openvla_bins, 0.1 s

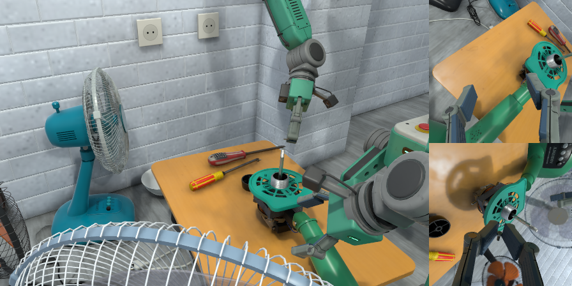R 180 -14 840, -22 92 -32, -7 -34 -94, 8. L 142 133 580, -44 36 82, 22 -85 49, 70. Base. Camera 788, 0 -89 -46

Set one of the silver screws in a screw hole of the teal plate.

130 128 125 120 140 125 1 128 128 128 128 128 128 153 128 128 128
